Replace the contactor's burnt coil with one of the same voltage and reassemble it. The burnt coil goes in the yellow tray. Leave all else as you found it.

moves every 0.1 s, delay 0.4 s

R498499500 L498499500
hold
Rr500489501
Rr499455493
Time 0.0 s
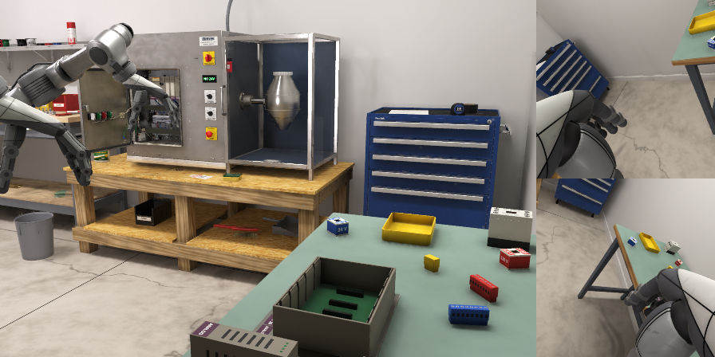C513 R404544449500600500588500547104t509490633i525612635m507613635r489613631e341553387 L422537582500600500412500453104t509510633i525388635m506387635r489387631e331510620

Ri501500500r499436468 L499499501
Rr500445443
Rr501474448
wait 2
R499499501
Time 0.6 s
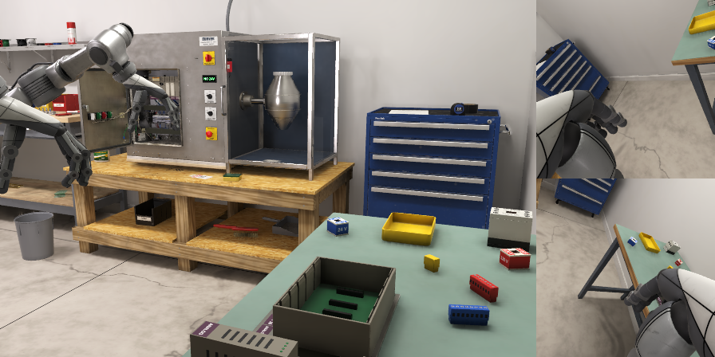C513 R404544449500600500588500547104t509490633i525612635m507613635r488569624e341553387 L422537582500600500412500453104t509510633i525388635m506387635r489387631e331510620

Li499500500m500502500
Li497500500m499521498r500511501
Li494500500m499547484r499545493
Li493500500m500559458r499564468
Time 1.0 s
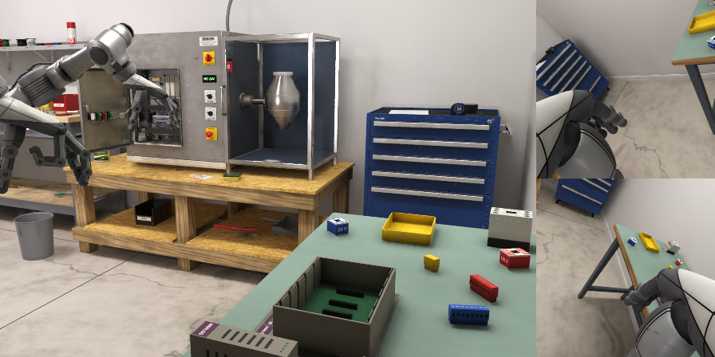C513 R404544449500600500588500547104t509490633i526612635m507613635r489543572e341553387 L422537582500600500412500453104t509510633i525388635m506387635r489387631e331510620

Lm501543454r500555443
Li497500500m501519466r501526448
Lr501505472
Lm500502493r501500492
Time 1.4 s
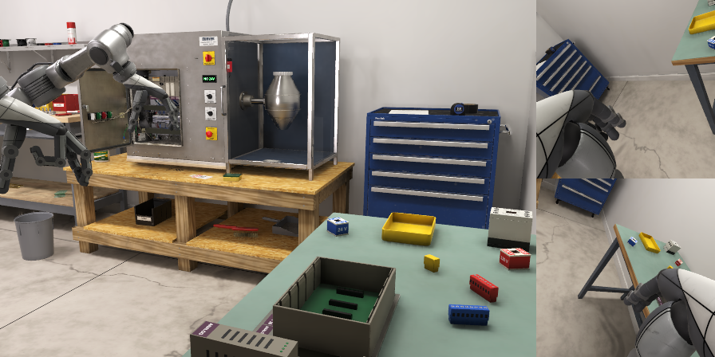C513 R404544449500600500588500547104t509490633i526612635m507613635r489543572e341553387 L422537582500600500412500453095t509510633i522388635m506410632r488402632e331510620

Rt500502501i500499500 Lm500500495r501500498
R500499503500497500500t501506501i500496501m500496500 L498501496498500499500
R503500508500492500500t501509501i500493501m500493500 L498503491496500498500r500500499
R506501513500487500500t502510500i500490500m500490500 L498506485494500496500
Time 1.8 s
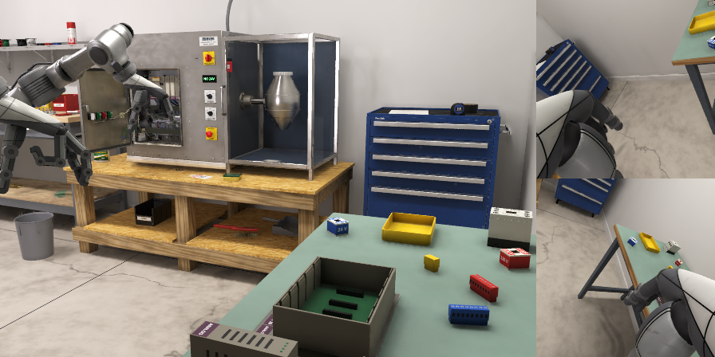C513 R404544449500600500588500547104t509490633i526612635m507613635r489543572e341553387 L422537582500600500412500453074t509510633i517388634m506453586r489457574e331510620

R509503517500483500500t501507500i500489500m500489500 L498508480492500495500
R510503519500482499500i500491499m500489500 L498509477491500495500
R510502519500481499500t500502499i500497500m500495500 L498510475490500495500
R509502518501481500500i500497500m500496500 L498511474490500494500
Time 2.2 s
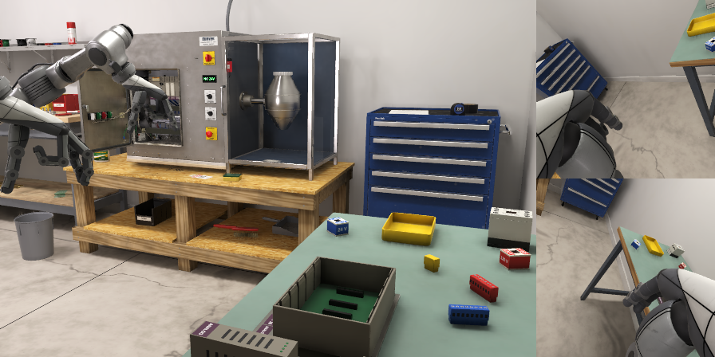C513 R405544451500600500585500552098t509494634i526608636m507609635r489543572e342552388 L422538580501600497412500453074t509510633i516388634m506453581r490457572e331511620

R510503518501482500500t501504500 L498510474490500494500
R510503518501482499500 L498510474489500494500
R509503519501481499500 L498511474489500494500
R509503519500481500500t500502500i500498500m500497500r500500499 L498511474489501494500
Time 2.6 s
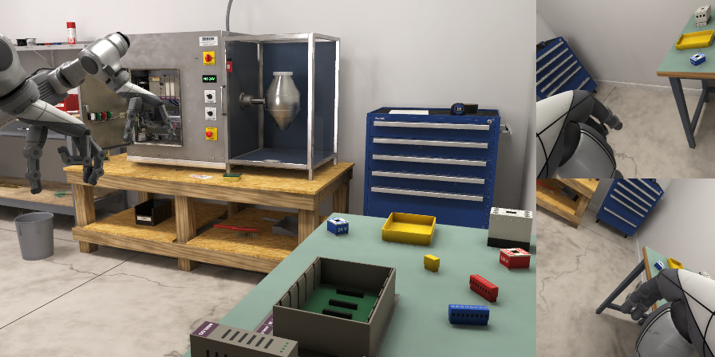C513 R410546458500600499568501573078t511502634i526596635m506597635r489543572e345548390 L422543570509598484412500452074t509510633i516388634m506453581r489457572e332514623

R510502518500482500500t500511500i500493500m500493499r500500497 L498511475490501495500
R510502519500481499500t500501500i500500499m500499500r500500499 L498511474490500495500
R510503519500481499500i500502500m500502500r500500501 L498511474490500494500
R509503518501482500500 L498511474489500494500
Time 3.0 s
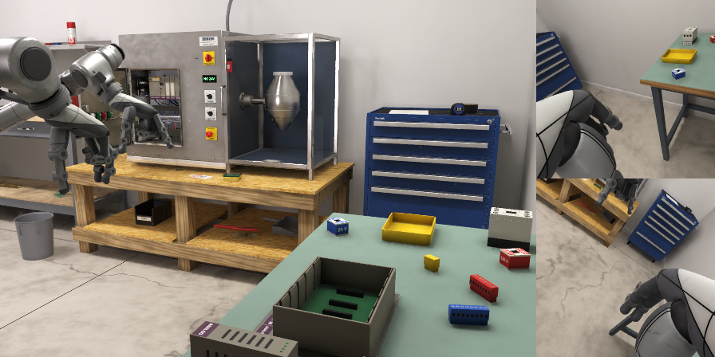C513 R415548466500600500544500590073t511506634i526595636m506595635r489543572e350541394 L422547557517594469412501452074t509510633i516388634m506453581r489457572e333519625

R509503518501481500500r500500501 L498511474489500494500
R510503519500481499500 L498511474490500494500
R510502519500482499500e518478530 L498511474490500494500
R510502519500481500500e520482533 L498511475490500494500
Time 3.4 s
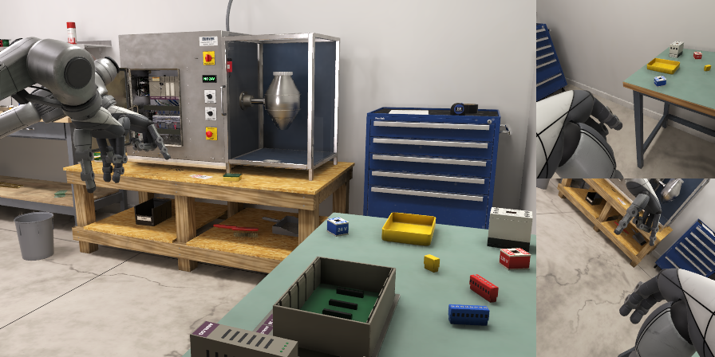C513 R421550474500600499516501599067t512509634i526593635m506592635r489543570e355531401 L422552545524586455412500453074t509510633i516388634m506453581r489457572e335524625

R510503518500481500500 L498510476490500495500
R509503518500482500500 L498509478491500495500
R508502516500484500500 L498507482493500496500
R506501513500487499500 L498505486495500497500
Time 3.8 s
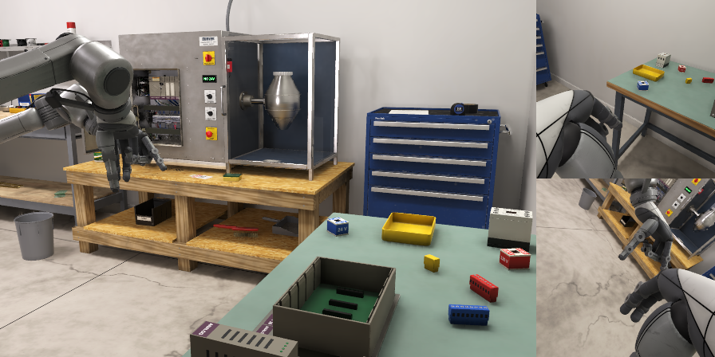C513 R426551482500600500488500599071t511507634i526595636m506594635r489543571e361520412 L421557533531576443412500452074t509510633i516388634m506453581r489457572e338529624

R503501509500491499500 L499504490496500497500
R501500506500495500500 L499502493
hold
L498499500
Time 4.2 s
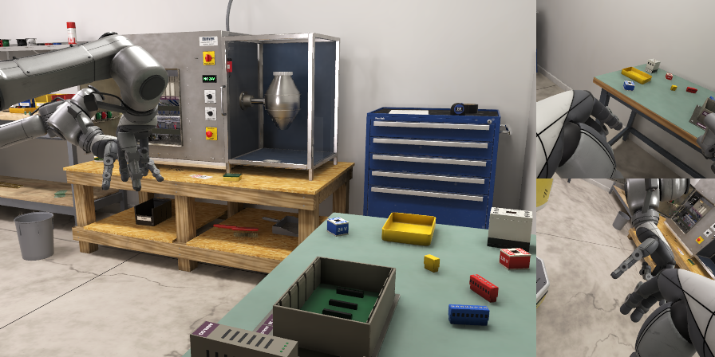C513 R431553490499600500461500592071t511507634i526595636m506594635r489543571e370514426 L421561523536565433412500453074t509510633i516388634m506453581r489457572e341535621

hold
hold
hold
hold
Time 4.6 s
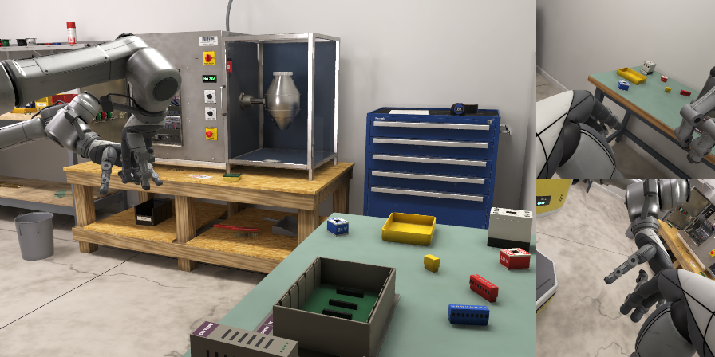C513 R432554493500600500453500588071t511507634i526595636m506594635r489543571e373513431 L421563519537562431412500453074t509510633i516388634m506453581r489457572e343537620

R497497500 L498498501
hold
R498498500
hold
hold
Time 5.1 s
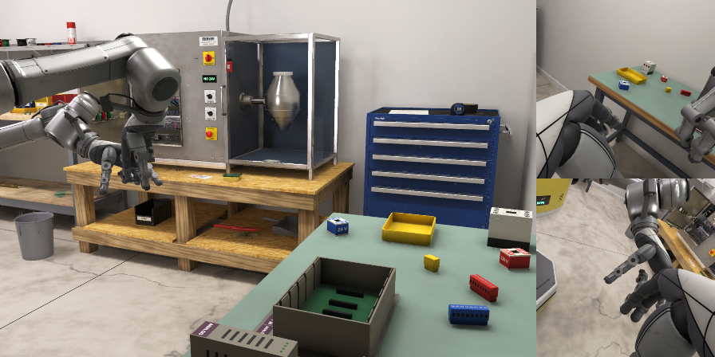C513 R432554493500600500453500588071t511507634i526595636m506594635r489543571e373513431 L421563519537562431412500453074t509510633i516388634m506453581r489457572e343537620

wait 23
B501500500
B503501499
B506503497
B509505496
L499499502499500500500 B512506495
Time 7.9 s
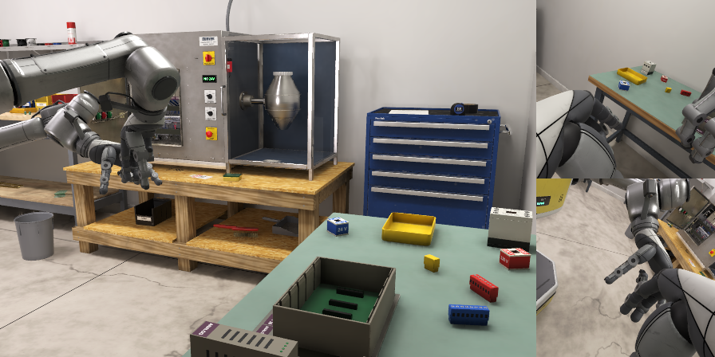C513 R432553492500600500453500588071t511507634i526595636m506594635r489543571e372513431 L421562519537562431412500453074t509510633i516388634m506453581r489457572e342537620

B515507493
B517508492
B520509491
L498499500 B522510490
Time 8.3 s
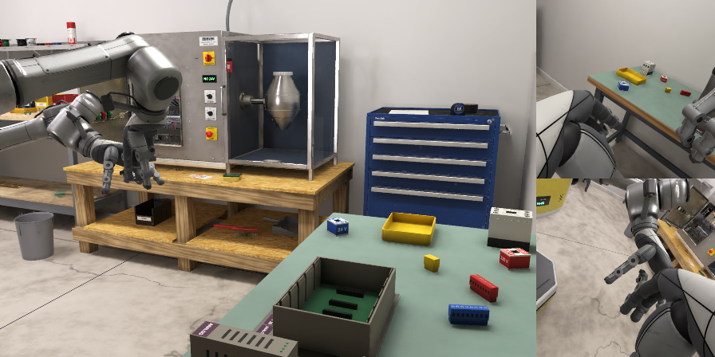C513 R433553493500600500454500589071t511507634i526595636m506594635r489543571e373513433 L423562520537562431412500453074t509510633i516388634m506453581r489457572e345537622

B525511489
B528513488
B531514486
B533515485
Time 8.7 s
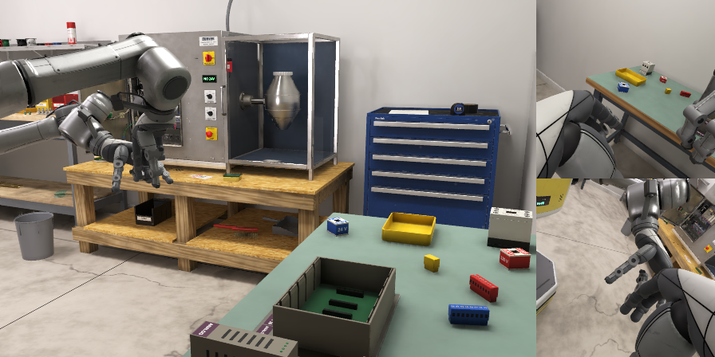C513 R437553496500600500456500590071t511507634i526595636m506594635r489543571e376513437 L428562523535561429411500455074t509510633i516388634m506453581r489457572e352537627

B536516484
B538517483
B540518482
B542519481
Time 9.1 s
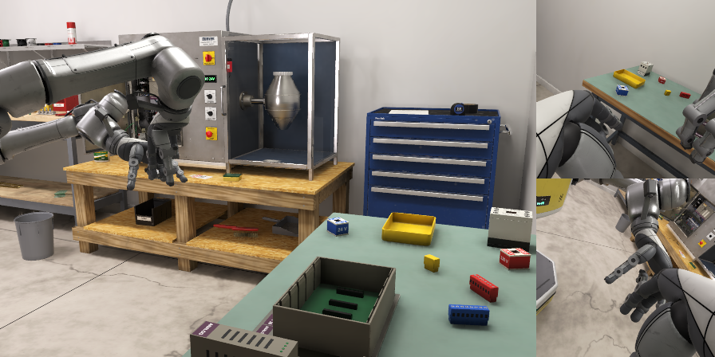C513 R445553500500600500459500591071t511507634i526595636m506594635r489543571e381513443 L436562528533561428409500459074t509510633i516388634m506453581r489457572e364537634

B544520481
B546521480
B549522478
B551522477
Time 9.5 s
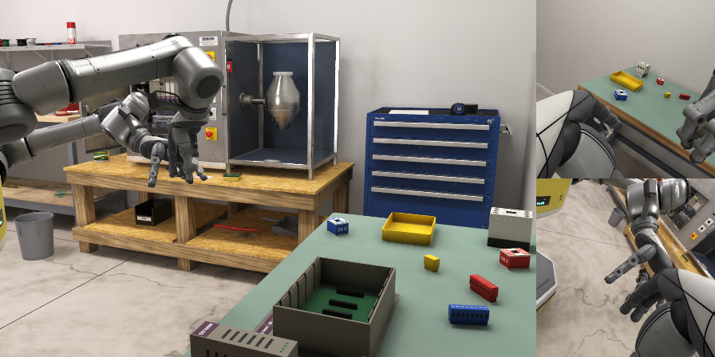C513 R454553505500600500464500593071t511507634i526595636m506594635r489543571e388513451 L447562533529561427407500464074t509510633i516388634m506453581r489457572e381537643

B552523477
B553524477
B555524475
B556524475
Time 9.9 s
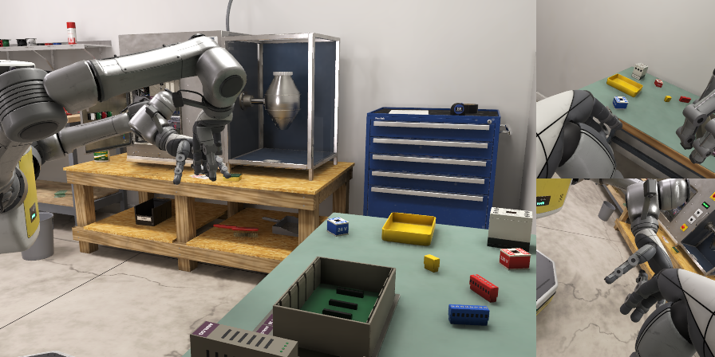C513 R467553511500600500470500595071t511507634i526595636m506594635r489543571e397513461 L461562539524561425405500469074t509510633i516388634m506453581r489457572e402537653

B558526475
B559527474
B560526473
B561526473
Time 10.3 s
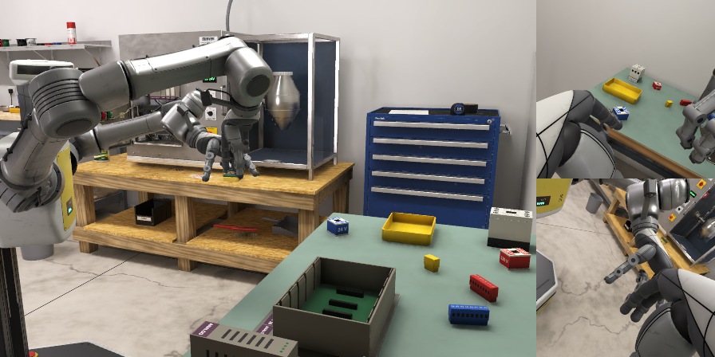C513 R482553516500600500477500597071t511507634i526595636m506594635r489543571e409513472 L478562545518561423403500477074t509510633i516388634m506453581r489457572e428537662

B561527473
B562528472
B563528472
B564528472
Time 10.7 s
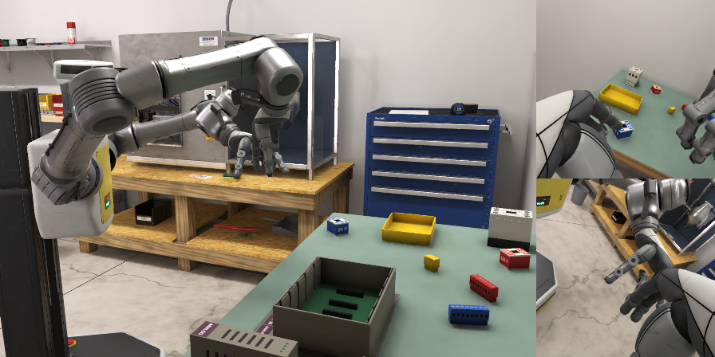C513 R498553521500600500485500599071t511507634i526595636m506594635r489543571e422513482 L497562550512561422401500484074t509510633i516388634m506453581r489457572e456537671

B563527472
B563528472
B563528472
B564528471
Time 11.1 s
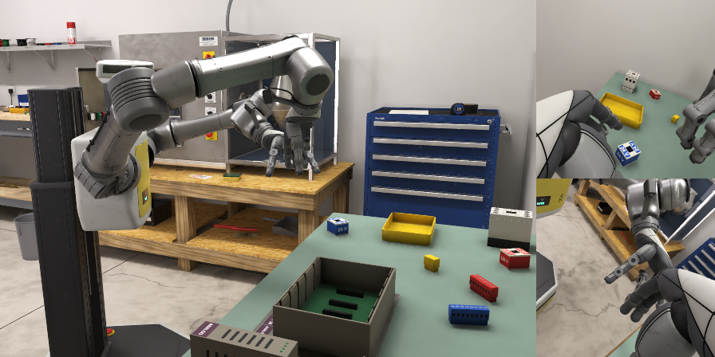C513 R516553524500600500493500600071t511507634i526595636m506594635r489543571e437513492 L517562553506561421400500493074t509510633i516388634m506453581r489457572e487537677

B564527472
B563528472
B562528472
B561527473
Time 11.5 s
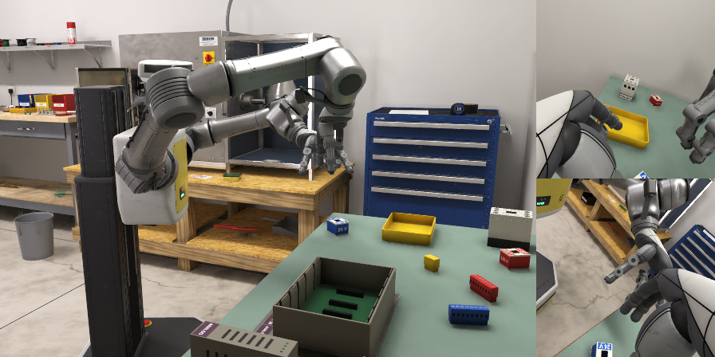C513 R535553526500600500502500600071t511507634i526595636m506594635r489543571e453513501 L539562555499562421400500502074t509510633i516388634m506453581r489457572e519537681

B561527473
B560526473
B559526474
B558526475
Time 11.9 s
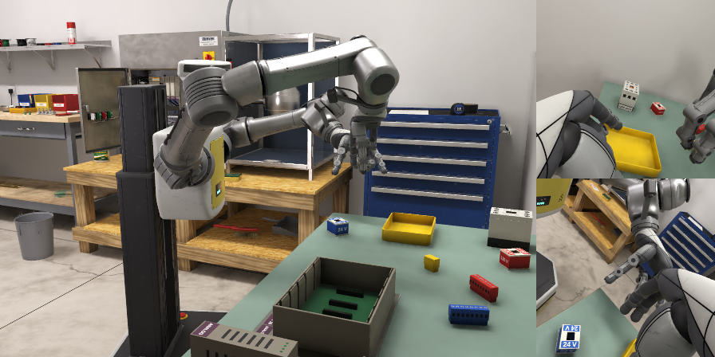C513 R554553526500600500511500599071t511507634i526595636m506594635r489543571e470513509 L560563554492562422401500510074t509510633i516388634m506453581r489457572e551537682

B557525475
B555524475
B554524476
B552523477
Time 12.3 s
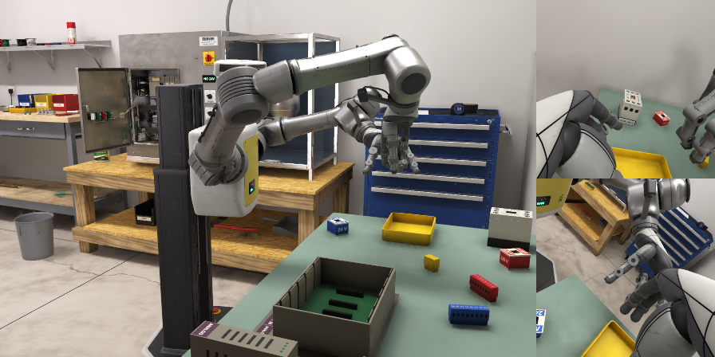C513 R571553525500600500519500598071t511507634i526595636m506594635r489543571e486513514 L580562553485561423402500518074t509510633i516388634m506453581r489457572e582537680

B550522478
B548521478
B547521479
B545520480
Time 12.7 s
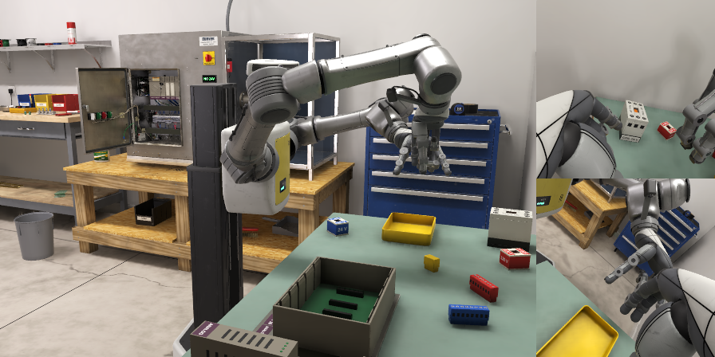C513 R587553522500600500526500596071t511507634i526595636m506594635r489543571e502513518 L598562549480562424403500526074t509510633i516388634m506453581r489457572e610537677

B542519481
B540518482
B538517483
B536516484
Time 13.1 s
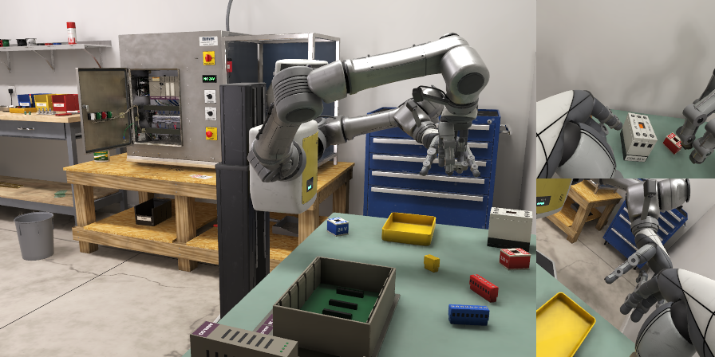C513 R601553519500600500533500595071t511507634i526595636m506594635r489543571e516513521 L614562545475562425405500532074t509510633i516388634m506453581r489457572e634537672

B533515486
B530514487
B528513487
B526512488
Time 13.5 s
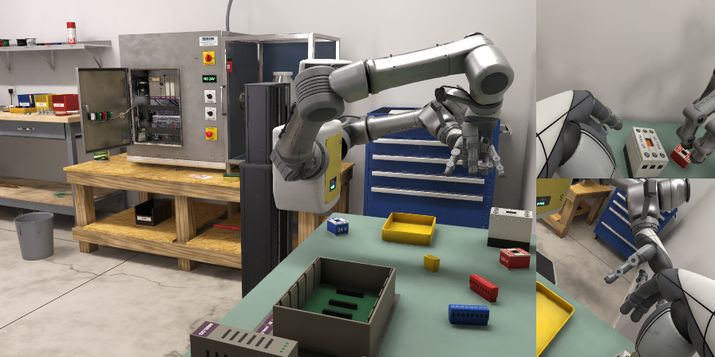C513 R613553516500600500538500593071t511507634i526595636m506594635r489543571e528513522 L627562541470561427407500538074t509510633i516388634m506453581r489457572e654537666

B523511490
B520509491
B517508492
B515507493
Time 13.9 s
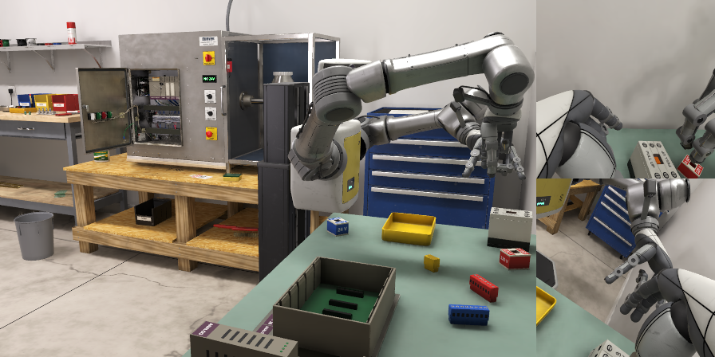C513 R622553513500600500542500591071t511507634i526595636m506594635r489543571e537513523 L637562538467561428409500541074t509510633i516388634m506453581r489457572e669537661

B512506495
B509504496
B506503497
B504501498
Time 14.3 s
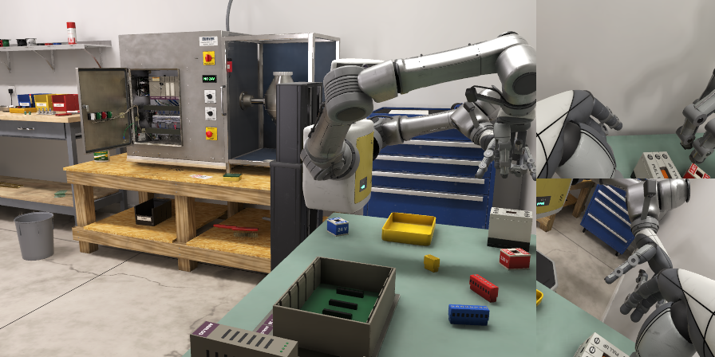C513 R628553510500600500544500590071t511507634i526595636m506594635r489543571e543513523 L643562535465561429410500544074t509510633i516388634m506453581r489457572e679537658

hold
hold
hold
hold
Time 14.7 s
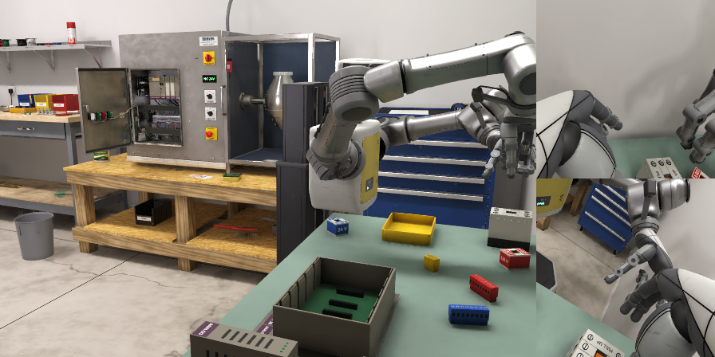C513 R630553509500600500546500589071t511507634i526595636m506594635r489543571e546513523 L646562534464561430411500545074t509510633i516388634m506453581r489457572e684537656

hold
hold
hold
hold
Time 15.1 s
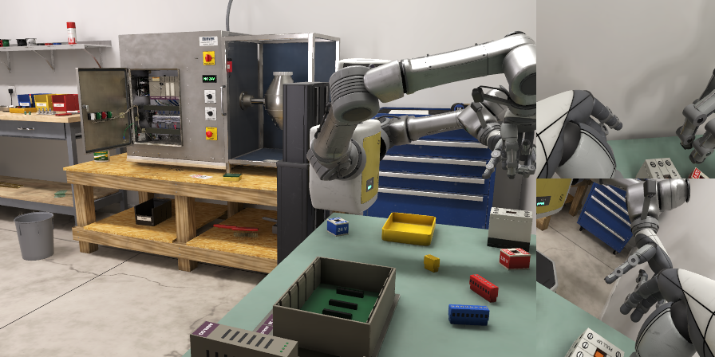C513 R630553509500600500546500589071t511507634i526595636m506594635r489543571e546513523 L646562533464562430411500545074t509510633i516388634m506453581r489457572e684537656

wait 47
R502509506 L496512493
R504520510 L492526484500501500500
R503528508 L491537482
R502529506 L492541485
R501524504 L494534490
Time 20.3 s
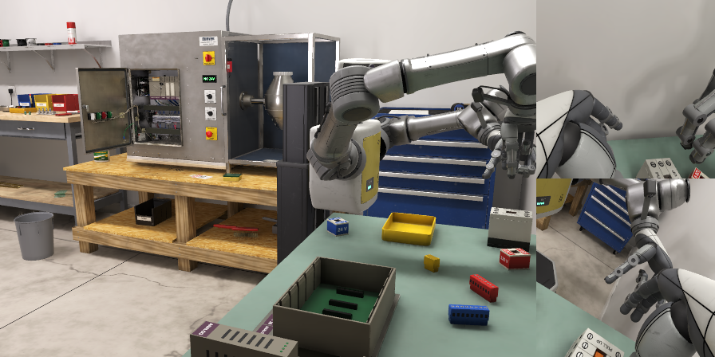C513 R630553509500600500546500589071t511507634i526595636m506594635r489543571e546513523 L646562533464561430411500545074t509510633i516388634m506453581r489457572e684537656

R500517503 L496525495
R499509502 L498513499
hold
hold
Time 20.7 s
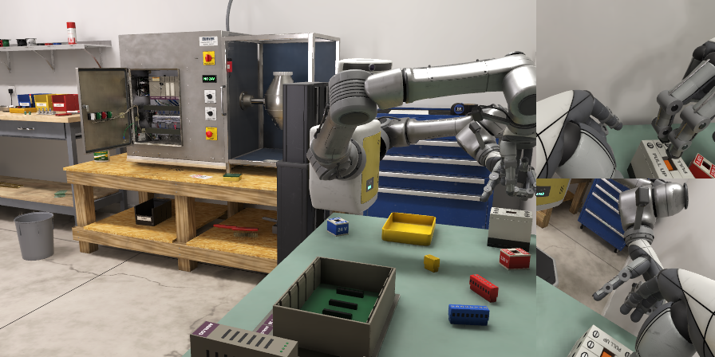C513 R632565512500600500546500589071t511507634i526595636m506594635r489543571e545516522 L643577526463562430411500546074t509510633i516388634m506453581r489457572e682546648

hold
hold
hold
hold
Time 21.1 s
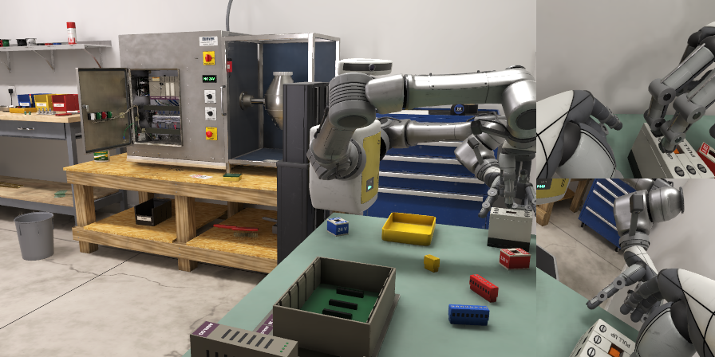C513 R632570512500600500546500589071t511507634i526595636m506594635r489543571e544517521 L642585524463562430411500546074t509510633i516388634m506453581r489457572e681550646

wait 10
R499507502499501500500 L497507496
R499515502 L494514491
R499517502 L493517489
R500514502 L494516489
R500512502 L494512490
R499511502 L494507491
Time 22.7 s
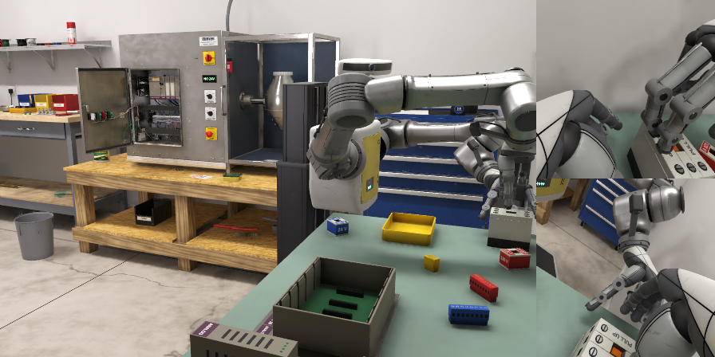C513 R632572512500600500546500589071t511507634i526595636m506594635r489543571e544517521 L641587523464562430411500546074t509510633i516388634m506453581r489457572e680551645

R499510501 L494504491500499499500
R499509501 L494502491
L496500495
R500501502
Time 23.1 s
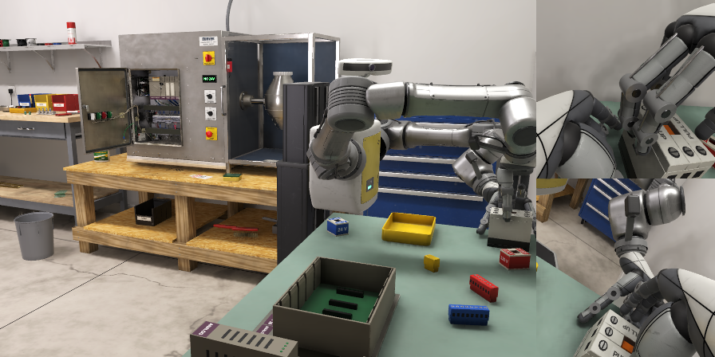C513 R632579513500600500546500589071t511507634i526595636m506594635r489543571e544518520 L639593518463562430411500546074t509510633i516388634m506453581r489457572e677555641

L499499501499500500500
Rt500503500i500497500m500497500 Lt501494501i500507501
Rt501506500i500494500m500493500 Lt502491501i500511501
Rt502509500i500491500m500490500 Lt502488501i500513501
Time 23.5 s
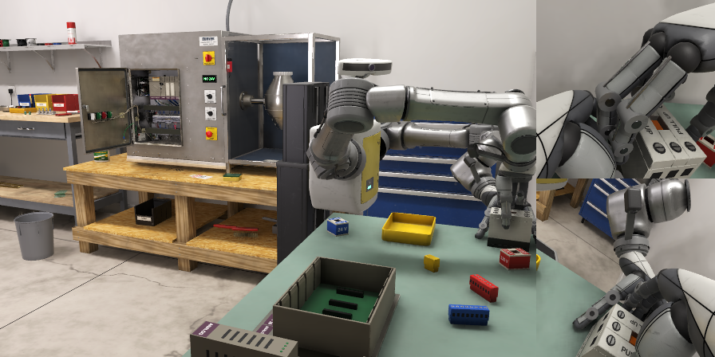C513 R632582512500600500547500589071t511507634i526595636m506594635r489543571e544519520 L637594514464562430411500546075t509511633i516388634m506453581r489457572e673556637

Rt502511500i500489500m500489500 Lt502487500i500511500
Rt502510500i500489500m500489500 Lt502488500i500510500
Rt500498500i500489500m500501500 L500500501t502488500i500499500
Rt501517498i499492499m500492498r500500498 Lt500489501i500510501m500500499r500500499
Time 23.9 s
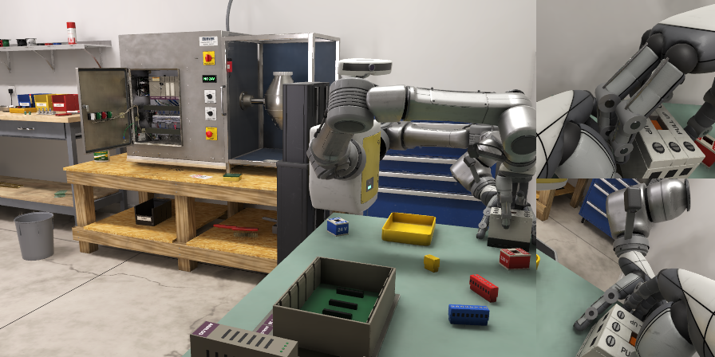C513 R632582513500600500546500589063t512511634i526591636m506590635r489543571e544519520 L636594514464561430411500546065t509506633i516397635m506453581r489457572e673556637

R499499500t503537490i498484496m500483494r500500497 Lt502469498i502531498m500500497r500500497
Rt506553480i497476493m499475491r500500497 Lt504451492i504551490m500500496
Rt506550481r500500497 Lt505445488i505555486r500500497
R500496501t506551480i497472492m499472490r500500497 Lt505444487i505555486m501500497r500500497
R500492502t506550480r500500497 Lt505444487m501500497r500500497
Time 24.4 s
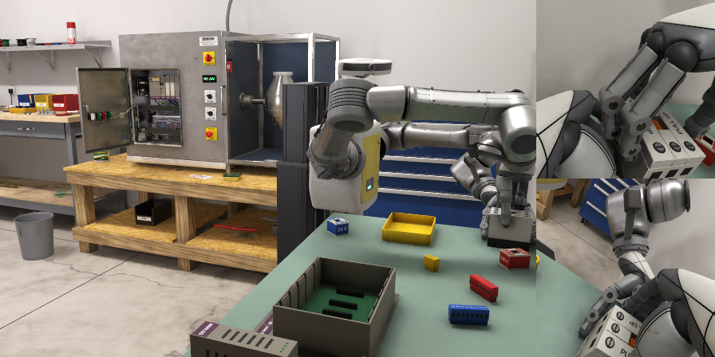C513 R632582513500600500546500589053t513515634i526583636m507584635r489543571e544519520 L636594514464561430411500546054t511497633i516400635m506453581r489457571e673556637

R500488502t506551480r500500497 Lt505446487m500500497r500500497
R499485502t506551479r500501497 Lt504448487i502558485m500500497r500499497
R499482503t506551479r500501497 Lt504449487i500559485m500500497r500499497
R499486502t506551480i498472493r500501497 Lt504450488m500500497r500499497
